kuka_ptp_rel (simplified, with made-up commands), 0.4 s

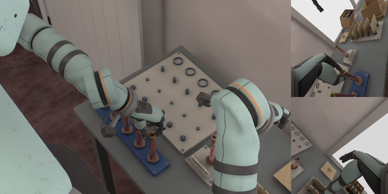R joints 31 13 -18 121 62 -142 86, 449 -130 269, 0 0 -100, 100 0 0, 81, tips 13 -10 103, 18 89 104, 3 90 105. L joints 39 48 -72 125 39 -79 84, 347 89 116, 0 0 -100, -88 47 0, 4, tips 16 -29 104, 13 -52 105, 6 -38 53. Torso joints 377. Base. Camera 2 -404 998, 35 52 -78, 79 -61 -4

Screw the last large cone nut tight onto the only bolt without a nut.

L: PTP_REL {A1 0.27, A2 0.44, A3 -0.28, A4 0.07, A5 0.08, A6 1.30, A7 -1.40}
L: GRIP(0.0)
L: SET_thumb({thumb_x -1.5, thumb_y 0.1, thumb_z 0.0})
